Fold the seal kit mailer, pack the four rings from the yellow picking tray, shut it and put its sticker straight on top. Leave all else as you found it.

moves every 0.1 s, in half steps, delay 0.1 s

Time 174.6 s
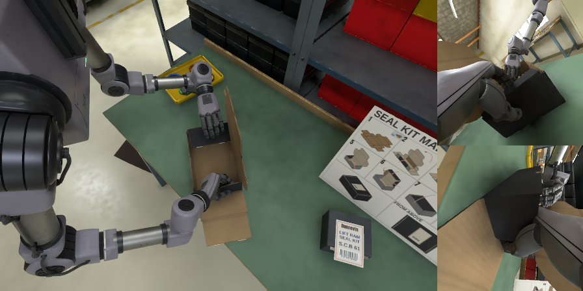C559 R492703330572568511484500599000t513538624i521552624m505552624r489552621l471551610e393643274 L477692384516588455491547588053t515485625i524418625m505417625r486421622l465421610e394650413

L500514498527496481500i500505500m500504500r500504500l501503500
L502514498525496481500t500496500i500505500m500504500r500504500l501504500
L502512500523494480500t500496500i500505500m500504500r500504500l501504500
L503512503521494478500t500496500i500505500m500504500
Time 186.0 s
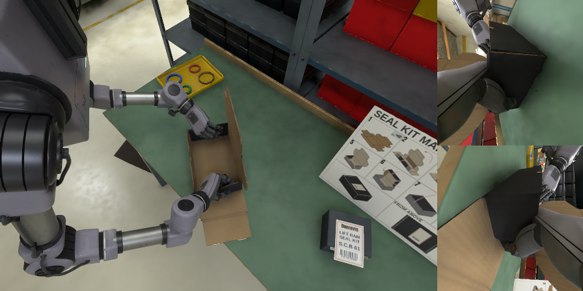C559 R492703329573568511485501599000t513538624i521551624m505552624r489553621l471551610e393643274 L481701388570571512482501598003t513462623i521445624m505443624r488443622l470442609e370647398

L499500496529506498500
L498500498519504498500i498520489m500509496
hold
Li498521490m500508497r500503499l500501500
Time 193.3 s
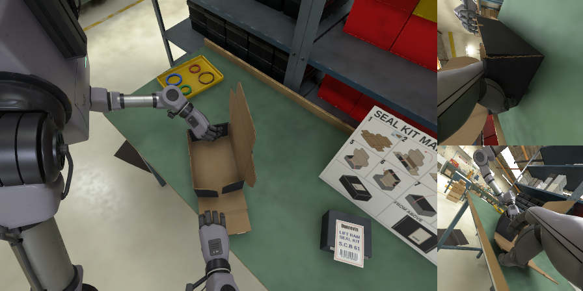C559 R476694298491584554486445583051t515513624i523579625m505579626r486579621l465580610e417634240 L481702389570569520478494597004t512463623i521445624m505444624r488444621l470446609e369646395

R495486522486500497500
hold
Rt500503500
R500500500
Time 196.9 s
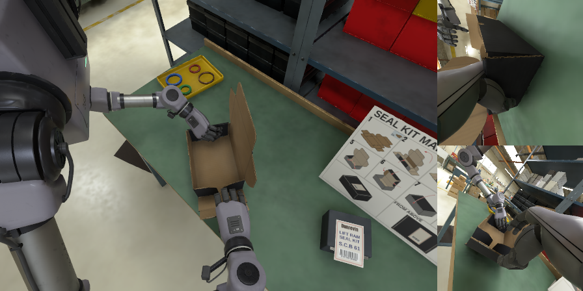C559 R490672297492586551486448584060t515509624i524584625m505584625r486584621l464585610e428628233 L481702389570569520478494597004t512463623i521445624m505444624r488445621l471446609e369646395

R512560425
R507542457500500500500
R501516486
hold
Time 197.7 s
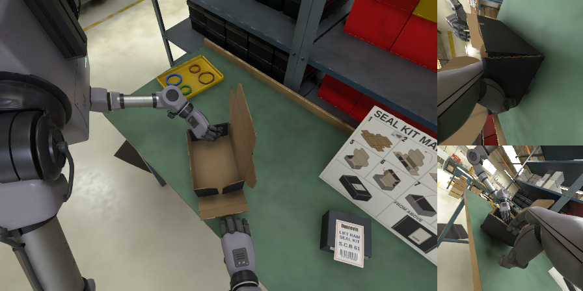C559 R492687288492585552486447584060t515510624i524584625m505584625r486584621l464585610e430632238 L481702389569569520478494597004t512463623i521445624m505444624r488445621l470446609e369646394

R490538549
R489526561502500500500
R488512567504500501500
R487498569510500502500
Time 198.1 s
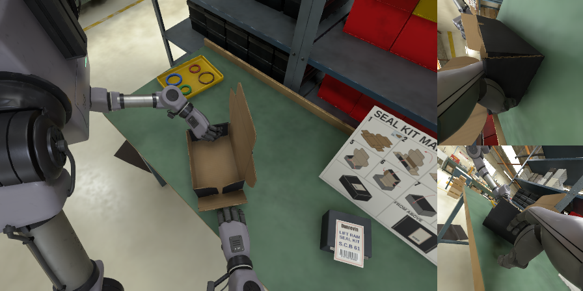C559 R489693301491583554486445582060t515510624i524584625m505584625r486584621l464585610e429639247 L481702389570569520478494597004t512463623i521445624m505444624r488445621l471446609e369646394

R488488565516502503500
R488484567520500502500
R488488567520500502500
R489498569518500504500
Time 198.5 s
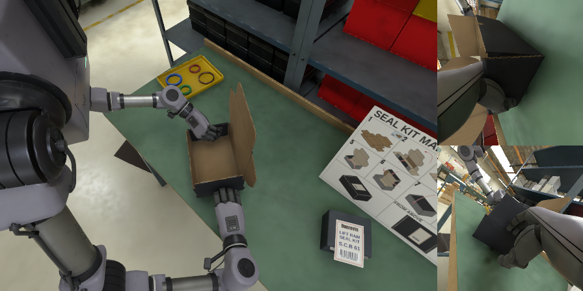C559 R487690316490575565488434574059t515510624i524583625m505584625r486584621l464585610e426644256 L481702389570569520478494597004t512463623i521445624m505444624r488445621l471446609e369646394

R488504567512500503500
R487500569498500500500i500502500
R488498567484500497500t500501500i500502500m500503501r500499500l500499500
R491504549475500495500i500499500
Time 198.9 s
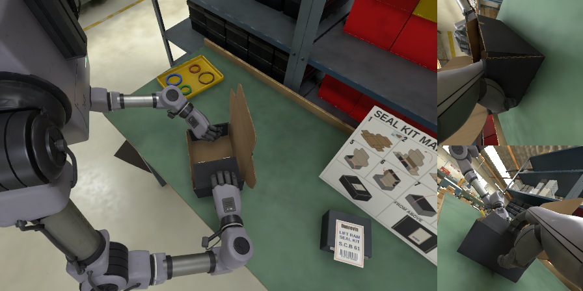C559 R485689331490575565487434574060t515510624i524584625m505584625r486584621l464585610e424647266 L482702389569569520478494597004t512463623i521445624m505444624r488445621l470446609e369646394

R495510523470502489500t500502500i500498500r500498500
R496514507471502482500t500504500r500496500l501496500
R497516503476502477500t500509500i500497500m500498500r500495500l501495500
R500516502479502475500i500496500l501495500
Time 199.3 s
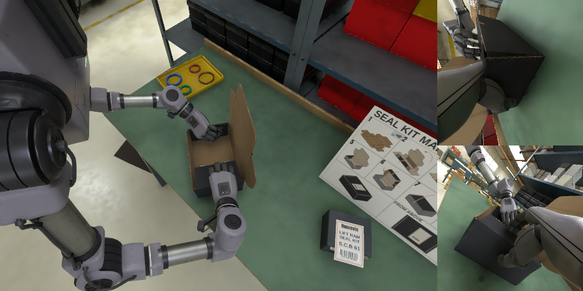C559 R485692333501588548482453586055t515513624i524583625m505584625r486580621l465581610e419647266 L482702389569569521478494597004t512463624i521445624m505444624r488445621l470446609e369646394

R502514502479504473500i500495500m500497500r500497500l501497500
R503514503482506472500i500494500r500498500
R503516503482506472500r500498500
R502516500484506472500l500499500
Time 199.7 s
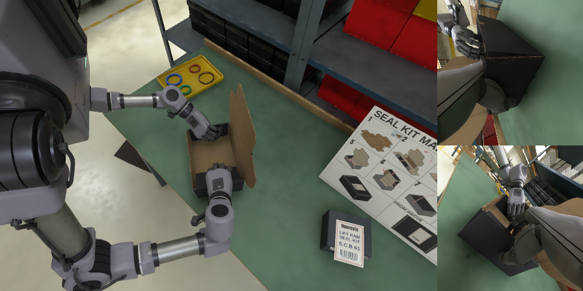C559 R486695333518592536477468592049t516517624i524580625m505581625r486577621l466578610e415647266 L482702389569569521478494597004t512463623i521445624m505444624r488445621l470446609e369646394

R504512499485506472500t500505500i500495500m500497500r500497500l501497500
R504512499486506470500r500497500
R504510499488508471500t500505500m500496500r500497500l501497500
R505508497490508469500t500505499i500495500m500497500r500497500l501497500
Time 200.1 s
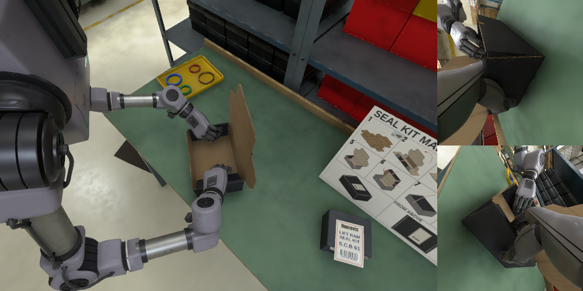C559 R488698333542588523477486596042t516521624i523577625m505578625r487574621l466575610e406645267 L482702389569569521478493597004t512463623i521445624m505444624r488445621l470446609e369646394

R505508497491508467500t500505499i500495500m500497500r500497500l501497500
R505510497492508470500t500506499i499493500m500497500r500497500l501497500
R505508497494508470500t500506499i499493499m500497499r500497500l501497500
R505508497496508471500t500507499i499493499m500496499r500497500
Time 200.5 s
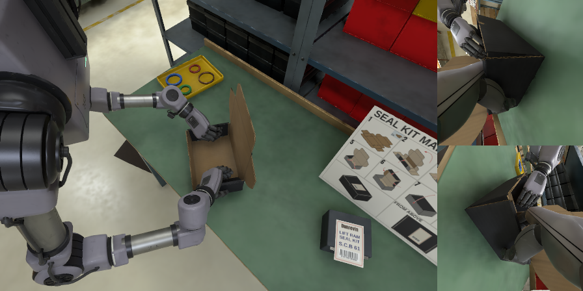C559 R490699332560578516480495598034t516526623i523574625m505574625r487571621l467571610e399644269 L482702389569569521478494597004t512463623i521445624m505444624r488445621l470446609e369646394

R503508497498508473500t500508499i499493499m500496500r500497500l501497500
R502508492507506485500t500508499i499493499m500496500
R500508490519502498500t500508498i499493499m500497500r500498500l501497500
R502504492516500501500t501509498i499492499m500496500r500497500l501497500
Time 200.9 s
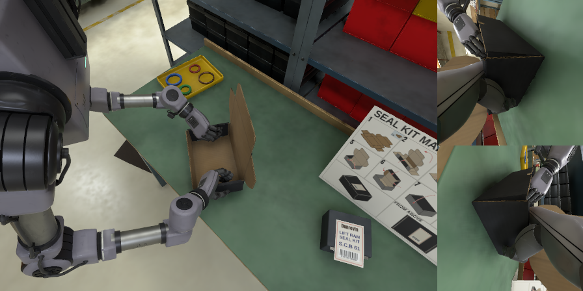C559 R491700330571568517484492598022t515533623i522569625m505569625r487568621l468568610e393643273 L482702389569569521478494597004t512463623i521445624m505444624r488444621l470446609e369646394

Rt501509497i499491498m500496499r500496500l501497500
Rt501509498i499491498m500496499
R500500500496500499500t501511497i499491498m500496499r500497500l501497500
R498502502486500497500t502512497i499491498
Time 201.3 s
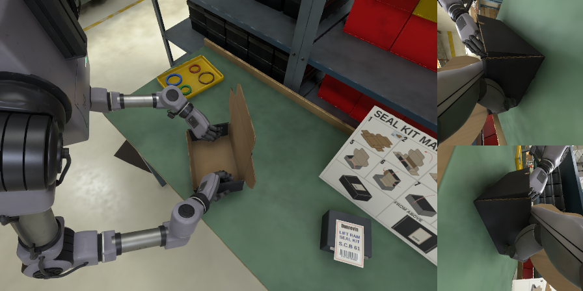C559 R491700330571568518485491598016t515535622i522566625m505565624r488564621l468565610e393643273 L482702389569569521478493597004t512463623i521445624m505444624r488444621l470446609e369646394

R497504503474500497500t502513496i499490498m500496500r500498500
R497506505466500495500t502515495i499489497m500496499r500498500l500498500
R497506503466500495500t502517494i499488497r500498500
R498506502480500498500t501519493i499487496m500497499r500498500l500498500
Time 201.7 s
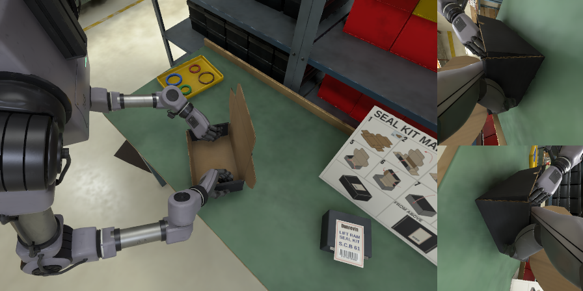C559 R491700331574567503485513598015t516534623i522565625m505562624r488561621l469562610e391642275 L482702389569569521478493597004t512463623i521445624m505444624r488444621l470446609e369646394

Rt501521492
Rt501522491i499486496
hold
Rt501523490i499486496m500498499
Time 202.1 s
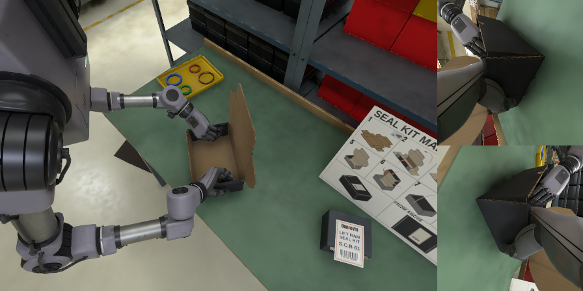C559 R491700331574567501485515598013t516535623i522564624m505561623r488560621l469561610e391643275 L482702389569569521478494597004t512463624i521445624m505444624r488445621l470446609e369646394

Rt501525490i499485496m500497500r500499500l500499500
Rt501526489m500496500
R498506500505498503500t502527488i499485495m500496499
R498504498520498504500t502528487i499486495m500494498r500498500l500498500
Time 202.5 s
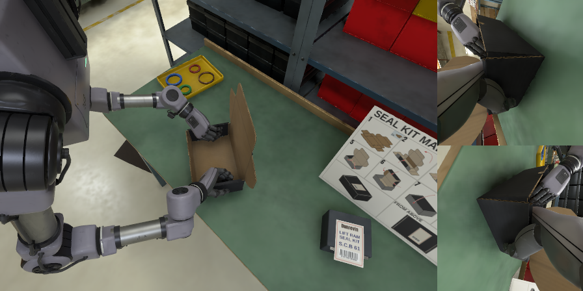C559 R491701330574568502485513598005t514538622i521558624m505558623r488559621l469560610e392643275 L482702389569569521478494597004t512464624i521445624m505445624r488445621l470446609e369646395

R498500500530500504500t504528487i499488496r500497500l501497500
R498498500534500505500t504528486m500495498
R500498500528500504500t505529485i499488495r500496498
Rt506531484r500494498l500498499
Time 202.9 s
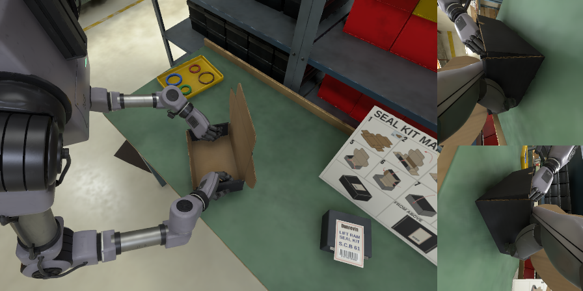C559 R491700330571569516485492599004t513538623i521556624m505558623r488559622l469560610e393643273 L482702389569569521478494597004t512463624i521445624m505444624r488445621l470446609e369646395

Rt506532484m500494498
Rt507533483l500495499
R500500502497496497500t507534482i499489495m500494497l500495499
R499502504482496496500t507535481i499488495l500496499
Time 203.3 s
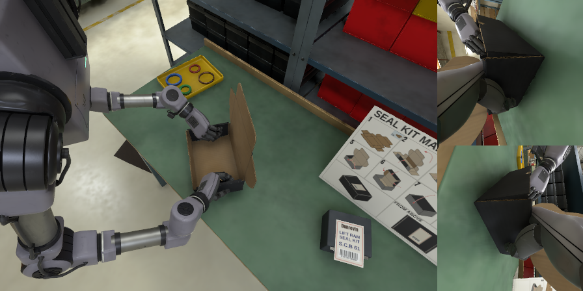C559 R491700330571569515485494599004t514538623i521556624m505557624r488558622l469559610e393643273 L482702389569569521478493597004t512463624i521445624m505445624r488445621l470446609e369646394

R499502506473498494500m500493497r500493497l500496499
R498504508471498494500t507535480i499486494m500493497l499497499
R498506508477500495500
R499504506488500497500t507535480r500497499
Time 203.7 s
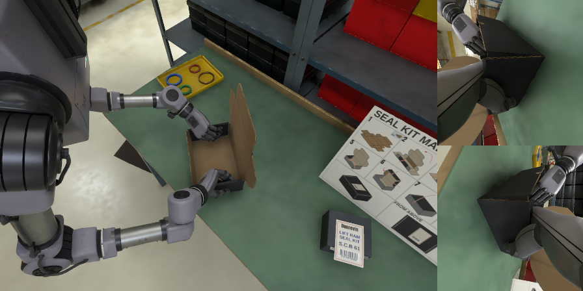C559 R491700330574568501485515598004t515538623i521557624m505556623r489555621l470555609e392643275 L482702389569569521478493597004t512464624i521445624m505445624r488445621l470446609e369646395

hold
hold
R498508502504500501500t506532483i499487495m500496498
R498512502508500502500t505527486i499490496m500497498r500499500l499501500
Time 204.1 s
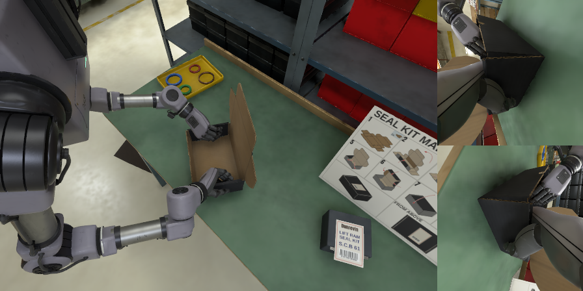C559 R491700330574567501485515598004t515538623i521557624m505556623r489555621l470555608e392643275 L482702389569569521478494597004t512464624i521445624m505445624r488445621l470446609e369646395

R498516502508500502500t504524489i500492497m500498499
R498518502508498502500t504521491i500494498
R498520502507498504500t503520492i499492497m500499500l499501501
R500524500507500504500t504519492i499493497l499502501
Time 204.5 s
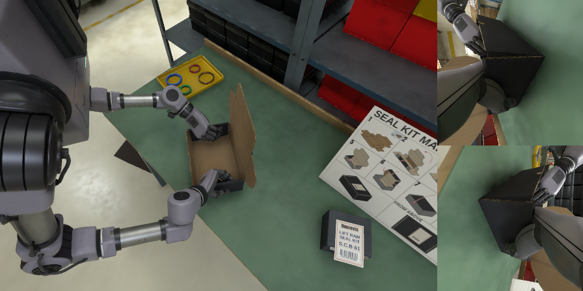C559 R491701330573568506485509598005t513537623i521556624m505556623r488555621l470557609e392643275 L482702389569569521478494597004t512464624i521445624m505445624r488445621l470446609e369646395

R500524500508500502500t504519493l500501500
R500526500508498500500t504518493i500494498l500499500
R500528498508496500500m500500501l500499500
R500530498508496500500t505518494i500496499
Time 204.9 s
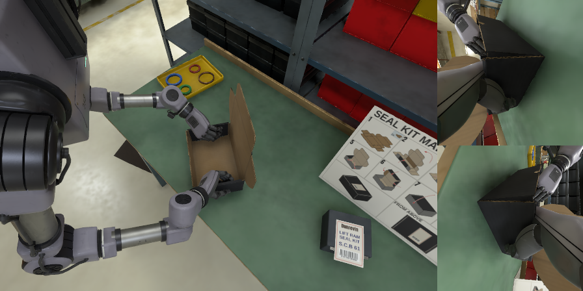C559 R491702330571570508487503599005t511536623i521555623m505556623r488555621l470557609e392643274 L482702389569569521478493597004t512463624i521445624m505444624r488445621l470446609e369646394

R501530496
Rm500500499
R498500500502502502500 L498500498500500500500
hold
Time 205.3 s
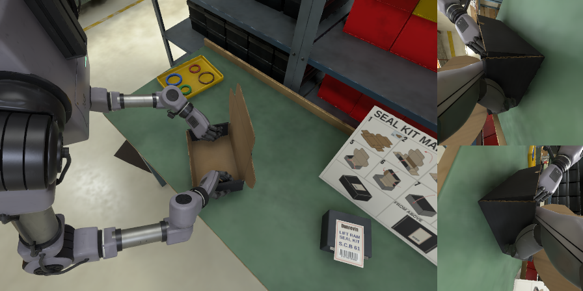C559 R491702330570571504488506599005t512537623i521557624m505558624r488557622l470557609e392643274 L481702389568570521477493597004t512463623i521445624m505444624r488444621l470446609e369646394

Rt505517494i499492497m500497499l500499500
hold
hold
R500500500511496496500l500499500
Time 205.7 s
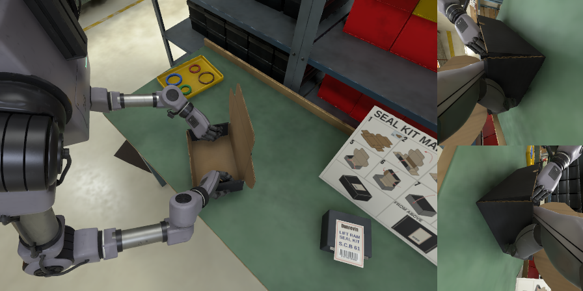C559 R491702330570571506488503599005t512536623i521556624m505557624r488556622l470556609e393643274 L482702389569569521478493597004t512463624i521445624m505444624r488444621l470446609e369646395

R500496498517494496500t506528487i499488495m500495498r500495498l500498500
R500494498520494494500t507538480i499484493m500493497r500494497
R500492498520494494500t507539479i499484493l500497499
R500494498513494495500t507540478l501496499
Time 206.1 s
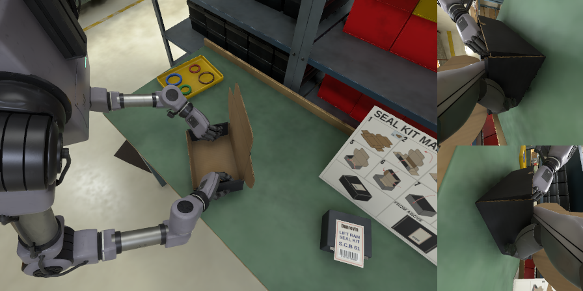C559 R491701330571568515486493599004t513536624i521554623m505556623r488556622l470557610e393643274 L481701389569569521478493597004t512463624i521445624m505444624r488445621l470446609e369646394

hold
R502498498507496497500
R500498500503496497500l501494498
R500498502491494494500
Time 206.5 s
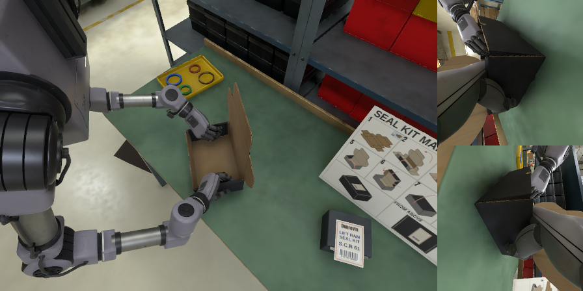C559 R491701330571568516486491599004t512536624i521554624m505556623r488557622l470558610e393643273 L481701389570569521477493597004t512463624i521445624m505444624r488445621l470446609e369646394

R499500504479494491500
R498500508473496490500l501496499
R498500508473498492500i499483492m500493497l500498500
R499500506483498494500
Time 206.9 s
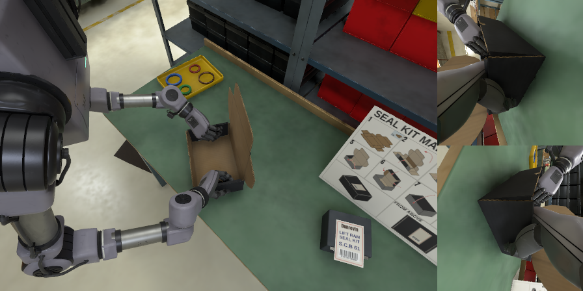C559 R491701330573568504484512598004t513537624i521556624m505556623r489554621l471554609e392643274 L481702389569569521477493597004t512463624i521445624m505444624r488445621l470446609e369646394

R499500504495498495500r500497499 L500504500
hold
hold
R498504502504500499500t505536480i499483492m500495497r500498500
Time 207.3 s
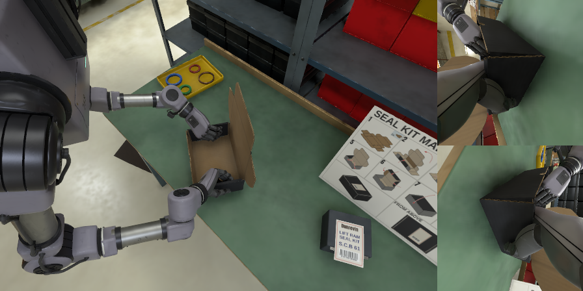C559 R491701330574567503483514598004t514537624i521556624m505555623r489554621l470554609e392643275 L481702389569569521477493597004t512463624i521445624m505444624r488445621l471446609e369646395

R498508502506500499500t504532484i499486494m500496498r500499500
R498510502508500500500t503528487i499488495m500498499 Lt505468484l500501500
R498512502508498500500t502526489i499490496
R498514500508498500500t502524490i499491497m500499500l500501500
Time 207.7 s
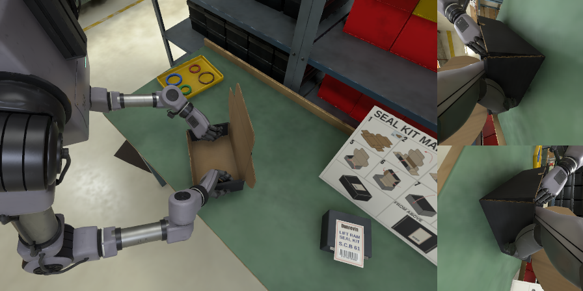C559 R491702330574568506484509598004t513536624i521555624m505555623r489554621l470554609e392643275 L481702389569569521477493597004t512463624i521445624m505444624r488445621l470446609e369646395

R498518500509498498500t505523491i499492497m500498499
R500522500509498498500t505522491i499493497
R500524498509496498500m500499499
R498528498509494496500t505521492m500499500
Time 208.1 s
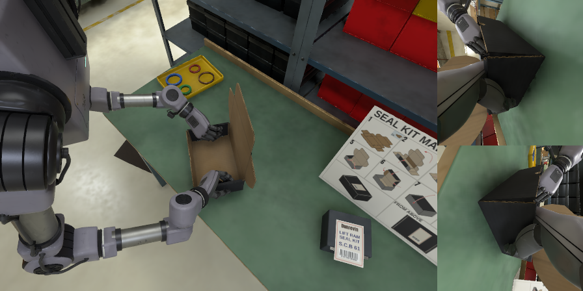C559 R491702331572569508486503599005t512535624i521554623m505555623r489555621l470555609e392643275 L481702389569570521477493597004t512463623i521445624m505444624r488445621l470446609e369646395

R498530498509494496500i500495498
hold
R498500500502502502500 L498500500500500500500
R498502500
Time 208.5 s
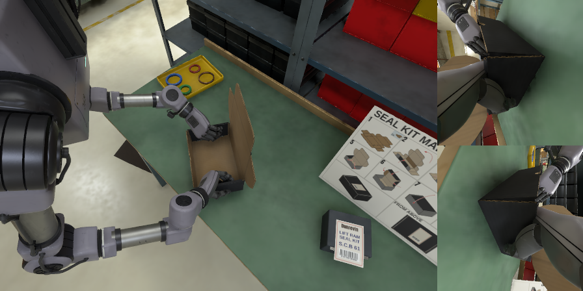C559 R491702330572569505486507599005t513536624i521556624m505556624r488555621l470555609e392643274 L481702389568570521477493597004t512463623i521445625m505444624r488444621l470446609e369646394

Rt504519493i499492497r500497499l500499500
R500502502506494493500
hold
R500502502505496497500t505524490i499490496m500496498r500496498 L500500498
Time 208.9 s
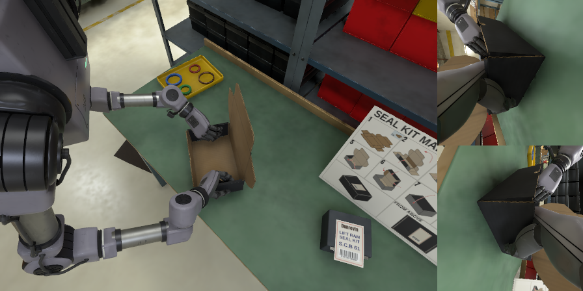C559 R491702330572569507486504599005t513536624i521555624m505556624r488556622l470555609e392643275 L481702389568570521477493597004t512463623i521445625m505444624r488444621l470446609e369646395

R500500500511496498500t507537481i499483492m500492496r500494498
R498496498516496499500t507539479i499483492
R498494498521496498500t507540478i499482492m500492496l500497499
R500492498521496498500
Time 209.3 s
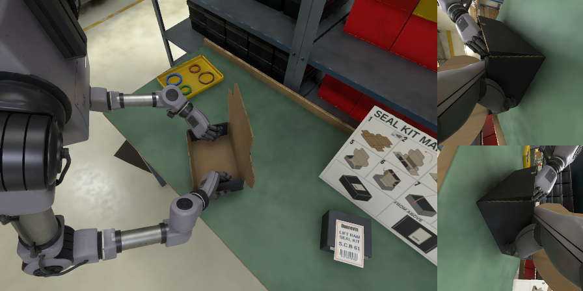C559 R491701330572568513485497599004t513536624i521554623m505555624r488556622l470556610e393643274 L481702389569570521477493597004t512463623i521445624m505444624r488444621l470446609e369646394

R500494498515496497500t509541477i499484492r501493497
hold
Ri499485492
R500498502503496497500
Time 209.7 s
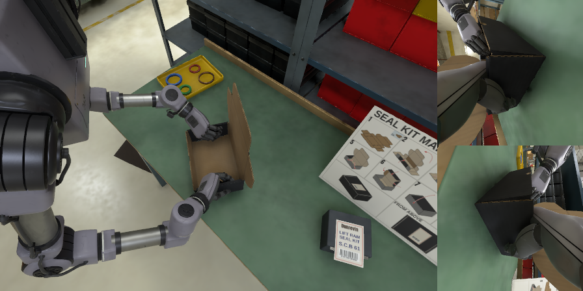C559 R491701330572567517485491598004t512535624i521553624m505555624r488556622l470557610e393643273 L481701389569569521477493597004t512463623i521445625m505444624r488445621l470446609e369646394

R499498504489496496500
R499500506477496493500m500493497
R498500508473496492500i499484492
R498500508473498492500i499482491
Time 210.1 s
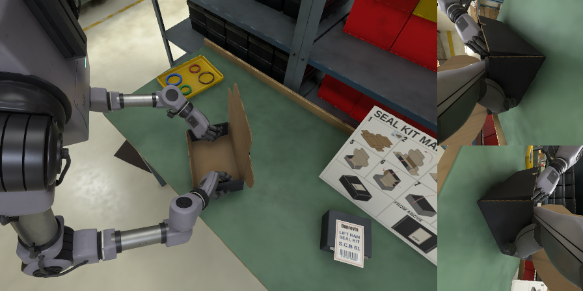C559 R491701330573568508483507598004t514537624i521555624m505555624r489554621l471554609e392643274 L481701389569569521477493597004t512463623i521445624m505444624r488445621l470446609e369646395

Rl500499500
R498500502497500497500
hold
R500500502
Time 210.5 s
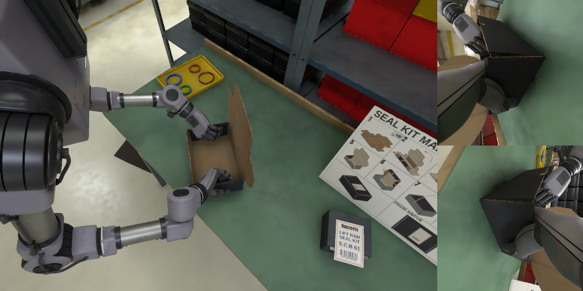C559 R491701331575567503484514598003t514537624i521555624m505555624r489553621l471553609e392643275 L481702389569570521477493597004t512463623i521445624m505444624r488445621l470446609e369646395

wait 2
R500504502502500500500t506537480i499483492m500494497r500496498
R500508500506500501500t505533484i499486494m500496498r500497499
R500510500508500500500t504529487i499488495m500497499r500498499
R498510500508498500500t504527489m500498499
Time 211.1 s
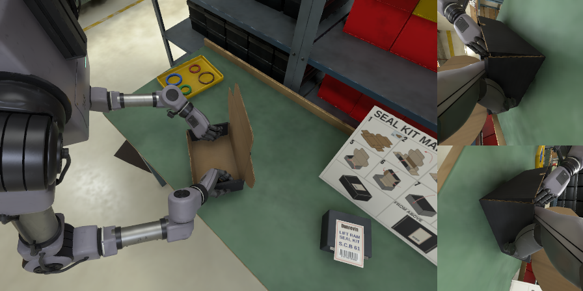C559 R491702331574567505483511598004t514536624i521555624m505555624r489553621l471553609e392643275 L481702389568570521477493597004t512463623i521445624m505444624r488445621l470446609e369646395

R498514500508498500500t504525490i499490496l500501500
R498518498508500500500t504524490i499491496r500498499
R498520498508498500500t504524491i499493497
R498524498508496500500t504523491
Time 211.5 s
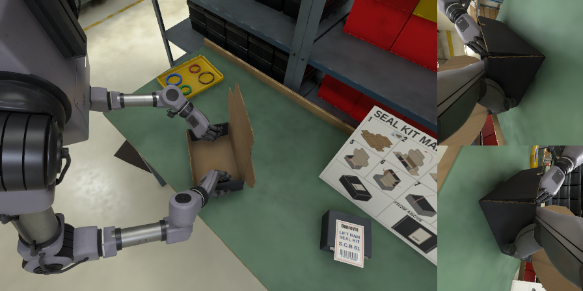C559 R491702331573568508485505599004t513535624i521554624m505555623r489554621l471554609e392643275 L481702389568570521477493597004t512463623i521445624m505444624r488445621l470446609e369646395

R499526496509496498500r500498499
R501528496509496496500t505523492i500494498m500499500
R501530496507494495500t506522492r500498499
hold
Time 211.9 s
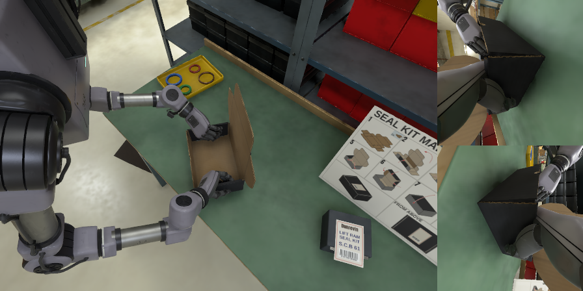C559 R491702331573568509486502599005t512535624i521554623m505555623r489554621l470554609e392643275 L481702389568570521477493597004t512463623i521445624m505444624r488445621l470446609e369646395

R498502498502502502500 L500500498500500500500
R496502499
L500500500
hold
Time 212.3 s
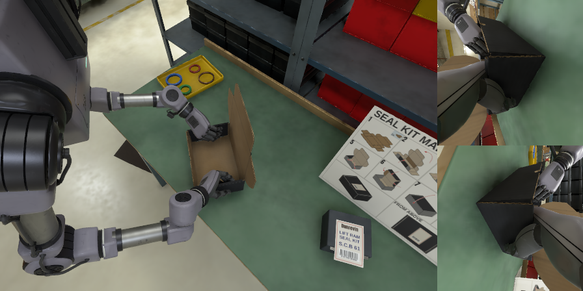C559 R491702330572570506487504599005t512536624i521555624m505556624r488555621l470555609e392643274 L481702389568570521477493597004t512463623i521445625m505444624r488445621l470446609e369646395

hold
R500502510502496498500t506529487i499488495m500495497 L498498508500498500500
R504502521502494498500t506533484i499486494m500493497r500496498 L496498518500496500500
R506502530502492498500t507535483i499485493 L495498525500494498500
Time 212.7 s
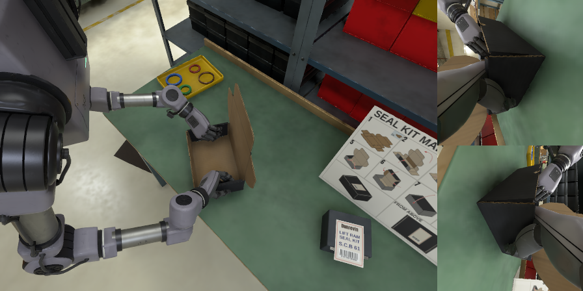C559 R491702331572569509485503599004t513536624i521555624m505556624r488555621l470555609e393643276 L481702390567570522476493597004t512463623i521445625m505444624r488445621l470446609e369646396

R507502532502492498500m500493497 L492500527500492498500
R507502532502490498500l500498499 L492500527500492500500
R507502532502490498500 L492500527500494500500
R508502530502492498500 L497500524500494498500
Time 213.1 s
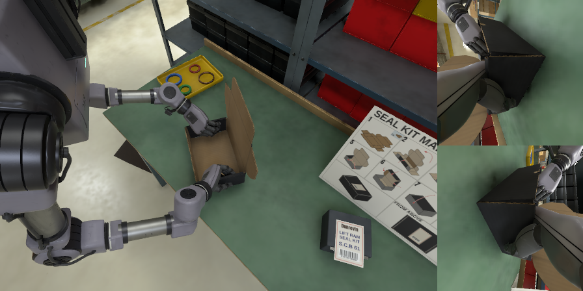C559 R493702338572568513480503598004t512536624i521554624m505555624r488555621l470555609e396645281 L479701396566570526471493595004t512463623i521445625m505444624r488445621l470446609e366645401

R505502524500494498500l500499500 L496500520498494498500
R501502513 L496502509
R499502506502498498500
R500502502 L502500500500500500500
